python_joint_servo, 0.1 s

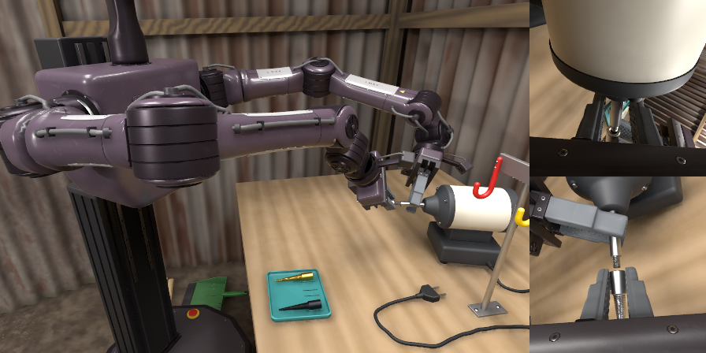R joints 99 5 -102 81 -39 -5 -20, 563 208 126, 36 59 -72, 26 -81 -53, 15. L joints 98 41 -116 53 -52 72 -50, 613 229 118, -6 -84 -55, 17 -55 82, 24. Torso joints 616. Base. Camera 622 -480 485, -44 80 -42, 88 47 -2
right.servo_j([1.720, 0.082, -1.774, 1.417, -0.677, -0.087, -0.350])
right.gripper.move(0.015)
left.servo_j([1.706, 0.723, -2.027, 0.928, -0.904, 1.258, -0.870])
left.gripper.move(0.024)
torso.move(0.616)
base.move(0.000, 0.000, 0.000)

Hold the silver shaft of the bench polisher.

right.gripper.move(0.000)
left.gripper.move(0.000)
